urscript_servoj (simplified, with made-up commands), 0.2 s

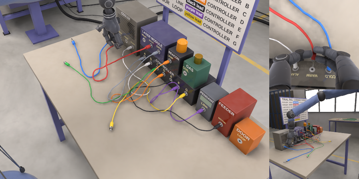R joints 85 15 -115 71 -61 -2 70, 901 -65 46, 10 -2 -100, 23 97 0, 4, tips 0 -16 159, 15 6 161, -15 15 161. Torso joints 857. Base. Camera 93 -925 874, 53 47 -70, 66 -75 0
servoj([1.4760, 0.2698, -2.0031, 1.2341, -1.0706, -0.0375, 1.2287])
rq_move(249)
set_thumb([0.000, -0.016, 0.159])
set_index([0.015, 0.006, 0.161])
set_middle([-0.015, 0.015, 0.161])
set_torso([0.857])
set_base([0.000, 0.000, 0.0000])

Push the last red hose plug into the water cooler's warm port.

servoj([1.4737, 0.2671, -2.0014, 1.2183, -1.0714, -0.0315, 1.2259])
rq_move(255)
set_thumb([0.000, -0.003, 0.151])
set_index([0.015, -0.005, 0.153])
set_middle([-0.015, 0.004, 0.155])
set_base([0.000, 0.000, 0.0001])
